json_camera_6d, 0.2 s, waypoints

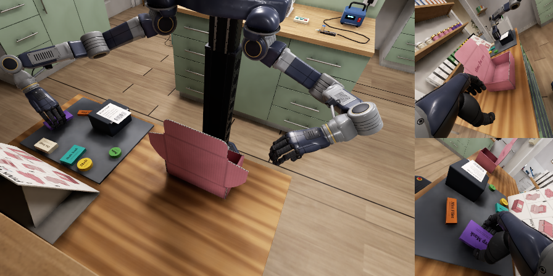R -610 -80 1005, -3 68 73, 81 45 -37, 49, tips 16 14 125, 20 78 126, 4 78 125, -13 78 122, -28 88 109. L 236 56 760, -30 66 69, 95 17 25, 58, tips 15 -10 125, 21 -83 125, 4 -84 125, -13 -84 121, -28 -86 109. Base. Camera 1609, 4 -68 -73
{"right": {"position": [-0.610, -0.080, 1.005], "rotation": [0.580, -0.584, 0.568, 0.814, 0.445, -0.374], "gripper": 0.049, "thumb": [0.016, 0.014, 0.125], "index": [0.020, 0.078, 0.126], "middle": [0.004, 0.078, 0.125], "ring": [-0.013, 0.078, 0.122], "little": [-0.028, 0.088, 0.109]}, "left": {"position": [0.236, 0.056, 0.760], "rotation": [-0.052, -0.734, 0.677, 0.953, 0.167, 0.254], "gripper": 0.058, "thumb": [0.015, -0.010, 0.125], "index": [0.021, -0.083, 0.125], "middle": [0.004, -0.084, 0.125], "ring": [-0.013, -0.084, 0.121], "little": [-0.028, -0.086, 0.109]}, "base": [0.000, 0.000, 0.000]}

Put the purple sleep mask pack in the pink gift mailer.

{"right": {"position": [-0.595, -0.109, 0.969], "rotation": [0.580, -0.584, 0.568, 0.814, 0.446, -0.373], "gripper": 0.035, "thumb": [0.017, 0.042, 0.118], "index": [0.020, 0.061, 0.123], "middle": [0.004, 0.069, 0.123], "ring": [-0.012, 0.075, 0.121], "little": [-0.028, 0.088, 0.109]}, "left": {"position": [0.237, 0.057, 0.760], "rotation": [-0.052, -0.734, 0.677, 0.952, 0.167, 0.255], "gripper": 0.058, "thumb": [0.015, -0.011, 0.125], "index": [0.021, -0.082, 0.125], "middle": [0.004, -0.084, 0.125], "ring": [-0.013, -0.084, 0.121], "little": [-0.027, -0.086, 0.110]}, "base": [0.000, 0.000, 0.000]}
